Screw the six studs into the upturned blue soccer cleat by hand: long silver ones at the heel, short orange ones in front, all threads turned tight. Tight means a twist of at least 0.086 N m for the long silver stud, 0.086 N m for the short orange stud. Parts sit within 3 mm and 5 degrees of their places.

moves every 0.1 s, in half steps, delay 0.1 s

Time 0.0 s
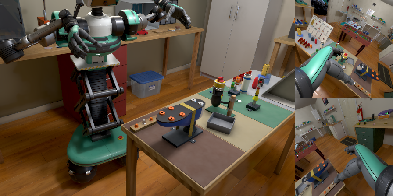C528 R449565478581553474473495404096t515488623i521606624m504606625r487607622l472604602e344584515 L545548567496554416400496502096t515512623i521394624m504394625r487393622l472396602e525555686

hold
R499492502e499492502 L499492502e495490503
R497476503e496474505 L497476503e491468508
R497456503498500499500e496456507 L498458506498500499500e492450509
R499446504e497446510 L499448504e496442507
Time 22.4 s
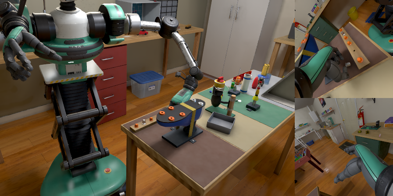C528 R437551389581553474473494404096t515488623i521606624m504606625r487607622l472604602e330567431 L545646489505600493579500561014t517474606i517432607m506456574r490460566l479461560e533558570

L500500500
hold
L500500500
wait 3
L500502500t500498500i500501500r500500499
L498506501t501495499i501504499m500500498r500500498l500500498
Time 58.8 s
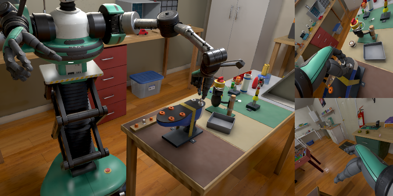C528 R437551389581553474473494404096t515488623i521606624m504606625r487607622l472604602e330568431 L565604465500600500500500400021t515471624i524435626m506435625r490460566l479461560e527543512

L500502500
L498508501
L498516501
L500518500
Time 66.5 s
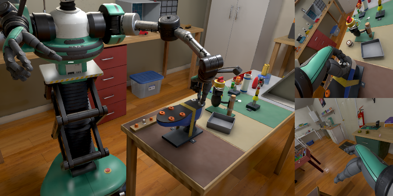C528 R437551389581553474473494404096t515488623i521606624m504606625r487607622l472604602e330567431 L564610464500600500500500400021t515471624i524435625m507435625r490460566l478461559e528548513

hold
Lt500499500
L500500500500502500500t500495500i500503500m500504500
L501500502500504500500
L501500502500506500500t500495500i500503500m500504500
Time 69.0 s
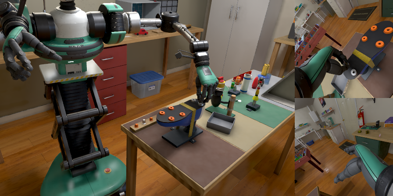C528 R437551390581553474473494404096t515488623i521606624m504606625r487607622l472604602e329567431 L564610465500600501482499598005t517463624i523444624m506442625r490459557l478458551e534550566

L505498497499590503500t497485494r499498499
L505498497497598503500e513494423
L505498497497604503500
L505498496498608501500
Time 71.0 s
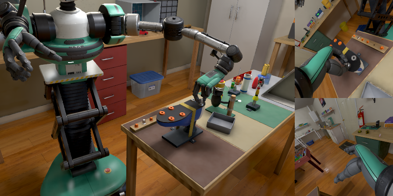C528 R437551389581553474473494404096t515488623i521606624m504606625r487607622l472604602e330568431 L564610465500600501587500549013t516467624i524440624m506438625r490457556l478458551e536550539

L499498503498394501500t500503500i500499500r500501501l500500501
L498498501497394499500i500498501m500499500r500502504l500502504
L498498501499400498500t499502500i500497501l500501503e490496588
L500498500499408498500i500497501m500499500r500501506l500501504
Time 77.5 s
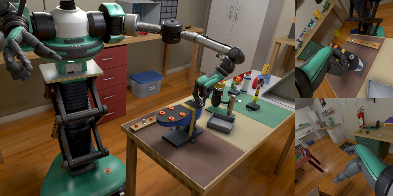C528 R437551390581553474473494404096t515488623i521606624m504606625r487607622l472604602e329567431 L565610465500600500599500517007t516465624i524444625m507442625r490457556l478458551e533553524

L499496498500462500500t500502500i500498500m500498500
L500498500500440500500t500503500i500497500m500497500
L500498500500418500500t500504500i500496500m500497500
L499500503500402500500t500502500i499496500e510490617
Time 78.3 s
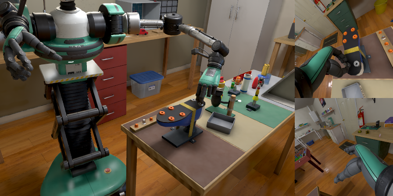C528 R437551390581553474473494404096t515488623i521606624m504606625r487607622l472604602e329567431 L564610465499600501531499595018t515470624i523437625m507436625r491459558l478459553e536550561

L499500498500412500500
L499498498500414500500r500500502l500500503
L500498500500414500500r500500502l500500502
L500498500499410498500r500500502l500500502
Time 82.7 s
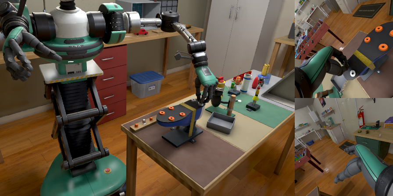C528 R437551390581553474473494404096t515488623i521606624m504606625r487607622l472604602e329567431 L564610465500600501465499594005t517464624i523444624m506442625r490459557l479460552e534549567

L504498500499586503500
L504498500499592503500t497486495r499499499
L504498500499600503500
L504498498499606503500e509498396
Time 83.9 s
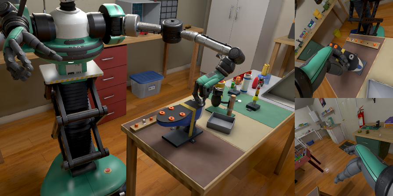C528 R437551390581553474473494404096t515488623i521606624m504606625r487607622l472604602e330568430 L565610466500600500599500516005t517463624i523444624m506442625r490458556l478458551e533553523

Lt498494498i500502499m500504498
L500496496500496500500t500501500i500499500m500499500r500501500
L500496496500488500500r500501500e503492507
L498496496500478500500t500501500i500498500m500498500
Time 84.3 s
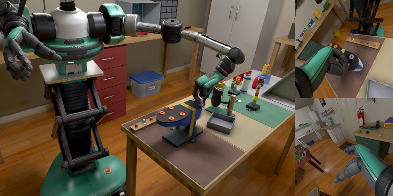C528 R437551390581553474473494404096t515488623i521606624m504606625r487607622l472604602e330568431 L565610465500600500598500517008t517465624i524443624m506441625r490458556l478458551e533553523

L499496498500460500500t499502500i500498500m500498500
L500498500500440500500t499503500i500497500m500496500
L500498500500420500500t499503499i500497500e517486598
L500498500500408500500m500497500r500500501l500500501
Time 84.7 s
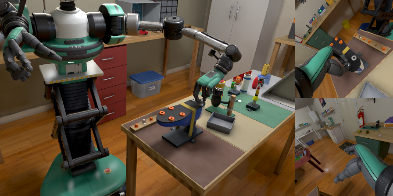C528 R437551389581553474473494404096t515488623i521606624m504606625r487607622l472604602e329567431 L565610465500600501583499556015t517468624i523440624m506438625r490458556l478458551e536550538

L499498503498402501500t499502500i500498500r500500503
L499498503498402501500i500497501r500501503l501503503
L500498500498404501500t499501501m500499500r500503504l501503504
L499500498500406500500r500501506l500501503
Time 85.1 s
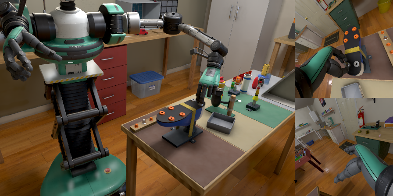C528 R437551390581553474473494404096t515488623i521606624m504606625r487607622l472604602e329567431 L565610465500600501528499596019t516470624i523437625m506436625r490460560l478461554e536549559

L500500500500408500500t499501500i500499500l500500502
L500498500499412498500l501500502
L500498500499414498500r500500502l501500502
L499500498500414500500r500500502
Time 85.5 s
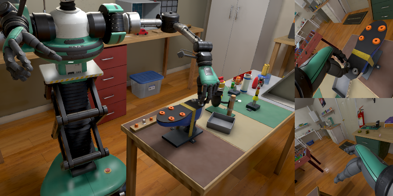C528 R437551390581553474473494404096t515488623i521606624m504606625r487607622l472604602e329567431 L565610465500600501473499596021t515471624i524436625m506435625r490460564l479461557e534550567

L499500498500412500500l500500502
L502502499502408499500
L502500499502418499500
L502500499499452498500e507488472
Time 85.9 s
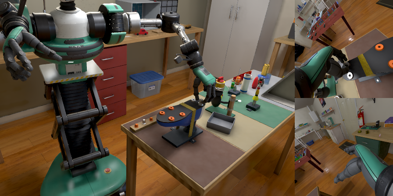C528 R437551390581553474473494404096t515488623i521606624m504606625r487607622l472604602e330567431 L564610465499600500418499557021t515471624i524436625m506435625r490460566l478461559e535549563

hold
hold
L501500502503498501500
hold
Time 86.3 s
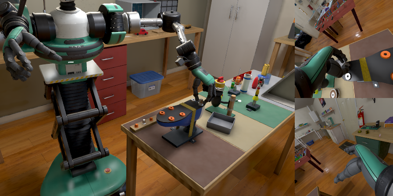C528 R437551390581553474473494404096t515488623i521606624m504606625r487607622l472604602e330567431 L565610465500600500414500551021t515471624i524436625m506435625r490460566l478461559e535548562

L500500500500500500500
hold
hold
Lt500496500i500504500m500504500
L501500502500502500500
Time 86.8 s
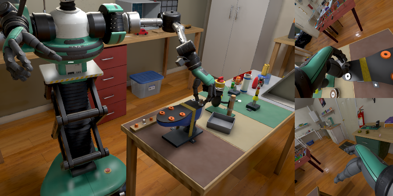C528 R437551390581553474473494404096t515488623i521606624m504606625r487607622l472604602e330567431 L565610465500600500414500551021t515471624i524436625m506435625r490460566l478461559e535548562

L500500500500504500500i500504500m500505500
L500498500500508500500t500497500i500504500m500505500
L500498500500518500500t500497500i500504500m500504500
L500498500500530500500t500496500
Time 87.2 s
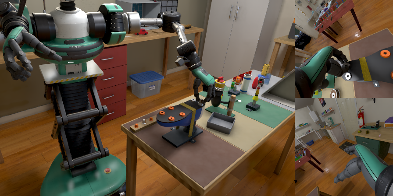C528 R437551389581553474473494404096t515488623i521606624m504606625r487607622l472604602e330567431 L565610465500600500416500555011t515467624i524441625m506441625r490460566l478461559e535549563

L498500501500550500500t500492497i499503498m500503498r500500499
L499500503501568502500t501482493i499507497m500508496r500500497l501499498
L501500502498578501500t502475489i498510495m499512493
L503498501498582501500i498511496r500500497l501499497
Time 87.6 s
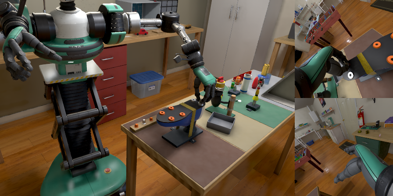C528 R437551390581553474473494404096t515488623i521606624m504606625r487607622l472604602e330567431 L564610465499600501443499582006t516464623i523444624m506442625r490460564l479461558e534550568

L502498499498584501500t501477490i498511496m499513494r500500497
L502498499498584501500l500500498
L502498499498586501500t501477490r500500497l500500498
L502500499500586500500l500500498e512492446
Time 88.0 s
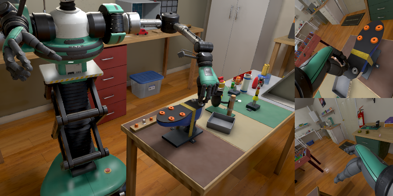C528 R437551390581553474473494404096t515488623i521606624m504606625r487607622l472604602e330567431 L564610465500600500500500600005t517464623i524445624m506443625r490460561l479460555e535551564

L500500500500588500500
L500498500500588500500t500478491i498510496r500499497l500499498
L500498500499588503500
L500498500501586502500e500502401
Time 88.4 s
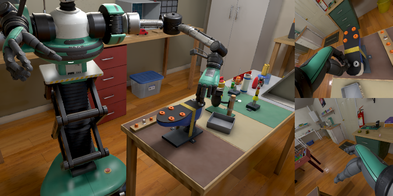C528 R437551390581553474473494404096t515488623i521606624m504606625r487607622l472604602e330568430 L565610465500600500558500581005t517464623i524445624m506443625r490459558l478459553e537550549

L500498500501580502500t498480492i497509496m499511495r500499498l500499498
L499498498500574500500m500510495
L497500499500568500500t496482493r500499499
L497498499502560499500t494483493m500508495r499498499
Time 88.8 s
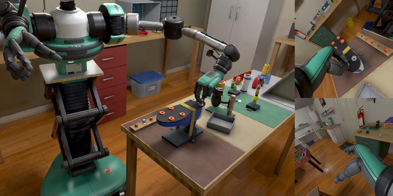C528 R437551390581553474473494404096t515488623i521606624m504606625r487607622l472604602e330567431 L565610465500600499592501539004t520463623i524443625m505444625r490458556l478458551e535552530

L498498501503540501500
hold
Lt492480491i498512495m501509495
Lt492479491m501510495
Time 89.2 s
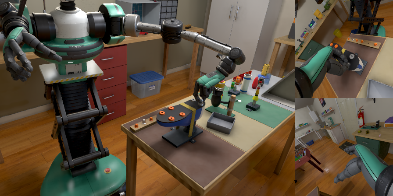C528 R437551389581553474473494404096t515488623i521606624m504606625r487607622l472604602e330567431 L565610465499600499599501517004t521463623i523443625m505445624r489457556l478458551e533553523

Lt494482493i498511496m500509496
L496498502502500499500t496492497i498504498m500504498
L496496502502498499500t499500500i499499500m499500500
L498496501502492499500t500501500i500498500m500498500
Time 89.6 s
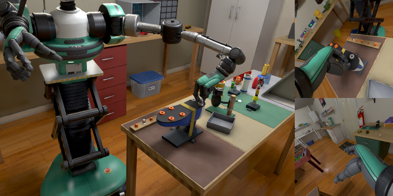C528 R437551389581553474473494404096t515488623i521606624m504606625r487607622l472604602e329567431 L565610465499600499599501517004t521463623i524444624m505445624r489457556l478458551e533553523

L498496501502484499500t500501500i500498500m500497500
L498496501500466500500t499502500i500498500m500497500e513488547
L499498503500444500500t499503500i500496500m500496500
L501498502500426500500t499503499
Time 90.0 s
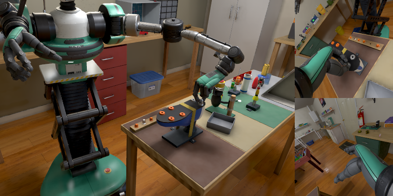C528 R437551389581553474473494404096t515488623i521606624m504606625r487607622l472604602e329567431 L565610465500600500594500534010t521466624i524441625m505442624r489457556l478458551e535551532

L501500502500418500500m500497500
L500500500500414500500t497502500i500498500m500497500r500501502l500501501e503490602
L498500501500412500500t496502501i500498501m501497501r500502506l501502505
L498500501499412498500m501497501r500502504l501503505
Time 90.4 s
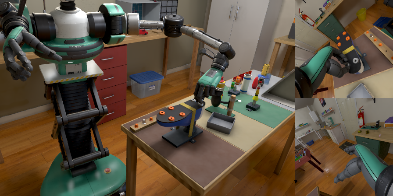C528 R437551390581553474473494404096t515488623i521606624m504606625r487607622l472604602e330568431 L565610465499600501559499581017t519469623i524437625m505438624r490457557l478459551e537550552

L500500500497414499500t497501501r500502506l501501506
L500498500497440499500r500501505
L500498500r500501505l500500503
Lr500500502
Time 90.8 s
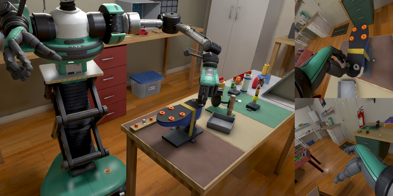C528 R437551390581553474473494404096t515488623i521606624m504606625r487607622l472604602e330567431 L564610465500600500513500599020t515471624i524436626m506436625r490460564l479460558e535550563

Lr500500501l500500501
Lt500498500i500502500m501502500l501500501
Lt500495500i500506500m501505500
hold
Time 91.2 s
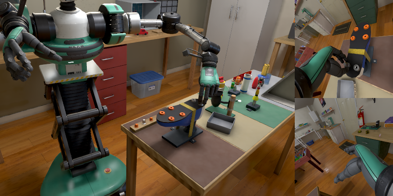C528 R437551389581553474473494404096t515488623i521606624m504606625r487607622l472604602e330567431 L565610465500600500513500599019t515470624i524436626m506436625r490460565l478461559e535550563

L498500501500504500500t500495500i500506500m500505500
L500500500500508500500t500499500i500502500m500501500
L500500500500516500500t501490497i499506498m499504498r500500499l500500499
L500500500500526500500t502481493i498510496m499509496r500500497l500500497
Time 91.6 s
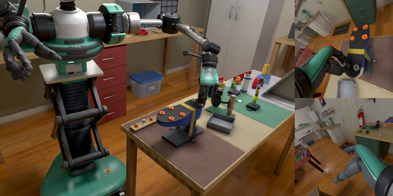C528 R437551390581553474473494404096t515488623i521606624m504606625r487607622l472604602e330567431 L565610465500600500516500599010t515466625i524442626m507441626r490460566l479461559e535550563

L501500502500546500500t501483493i498508496m499507496e508494461
L500500500500564500500t501483494i498508497m500508497r500500497
L500498500500558500500i498509497r500500497l501499498
L497498499501542502500t499482493i498511496m500509496l501499498
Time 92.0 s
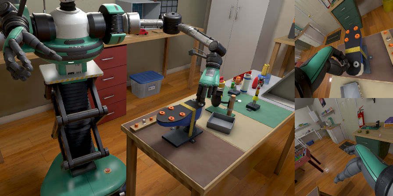C528 R437551390581553474473494404096t515488623i521606624m504606625r487607622l472604602e330568430 L565610465500600500545500589005t517463623i524443625m506443624r490460563l479461557e536550555

L498498501501548502500t498480492i497512496m500509496r500500497l501499498
L496498502500566500500t497479491i497512495r500499497l500500498
L496498502500576500500t495481492m500507496l500500498
L496498502500574500500t493483493m500505497r500499497l500500498e487502407
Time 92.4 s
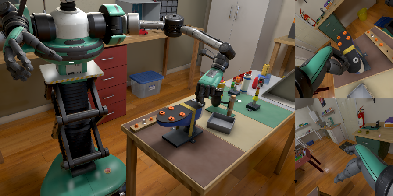C528 R437551389581553474473494404096t515488623i521606624m504606625r487607622l472604602e330568430 L565610465499600500575501566003t521462623i524442626m506446624r490460560l479460554e537551544

L496498502502568499500t490485494i498512495m500502498l500499498
L495498504502560499500t488486495i498512496m501500500r500499498
L495498504502540499500t486487495m501499500
Lt485488495i498512496m501497501r500498499l500499499
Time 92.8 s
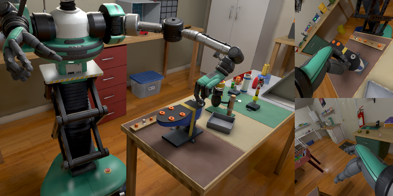C528 R437551389581553474473494404096t515488623i521606624m504606625r487607622l472604602e330567431 L565610465499600499597501524001t525461623i524442626m505449623r490459557l478459552e533552525

Lt485489495i498509497m501496501
L499498507t486491496i499508497m501495502
Lt488491496i499504498m501502499
Lt491492497
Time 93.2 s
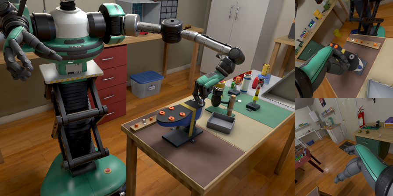C528 R437551390581553474473494404096t515488623i521606624m504606625r487607622l472604602e330567431 L564610465499600500599501516002t522462623i523446625m505443624r490457556l478458551e533552523

L500498500t496496499i499501500m500502500
L500496500t500501500i500499500m499500500
L500488500i500499500m500499500
L500478500t499502500i500498500m500498500
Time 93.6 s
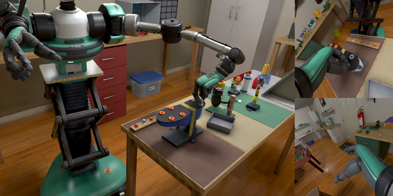C528 R437551390581553474473494404096t515488623i521606624m504606625r487607622l472604602e329567431 L564610465499600500599501517003t523462624i524445625m505443625r490457556l478458551e533552523

L500470500500494500500t499502500i500498500m500497500
L496466502500486500500t498505500i500494500m500495500r500501501l500501501
L484466503500474500500t496511500i500488500m500489500r500501502
L468464506500460500500t495510501r500502506l501502505
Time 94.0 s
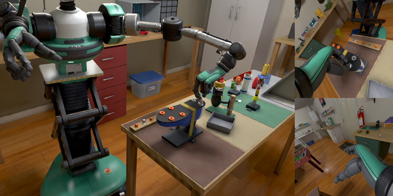C528 R437551389581553474473494404096t515488623i521606624m504606625r487607622l472604602e329567431 L564604465500600500597500523012t521466624i524440625m505439625r490458556l478459551e534549529

L447470509500446500500t495508501i500492501m501494501r500501504l501501504e517480618
L432478510500434500500l501501506e507484629
L421490510500428500500t498502500m501499500r500502503
L421494510500428500500r500502503l500501504
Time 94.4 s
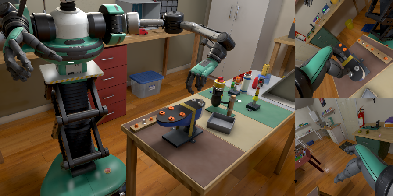C528 R437551389581553474473494404096t515488623i521606624m504606625r487607622l472604602e329567431 L553599467500600501580499560030t516476625i524430626m506431626r490459561l479460557e536546554

L420504513498428501500r500501503l500500502
L423504509498428501500r500500502l500500501
L422508508498428501500
L422516508501428502500r500499502
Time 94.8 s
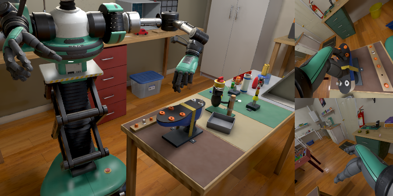C528 R437551390581553474473494404096t515488623i521606624m504606625r487607622l472604602e329567431 L539599469501600501546499589031t516476624i524430626m506430625r490461564l478461559e533549569

L425524509501428502500
L429534509500428500500
L437544507500428500500
L443550506500428500500
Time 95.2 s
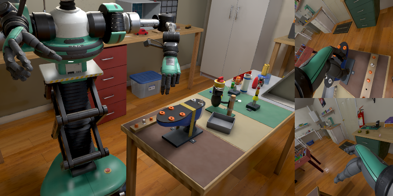C528 R437551390581553474473494404096t515488623i521606624m504606625r487607622l472604602e329567431 L521605470500600501490499599031t516476624i524430626m506430625r490460566l478461559e530553578

L452556505500426500500
L458562504500426500500
L461564502497426499500e529490405
L464566503499428498500
